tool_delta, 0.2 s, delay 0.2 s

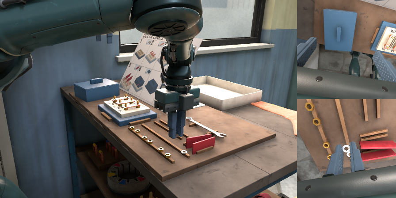R 74 290 608, 0 100 0, 85 0 53, 14. L -190 90 1097, 0 100 0, 53 0 -85, 110. Base. Camera 355, 0 31 95, 100 0 0

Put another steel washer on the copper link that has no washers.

R566496461500500500498 L500500500 B500500500
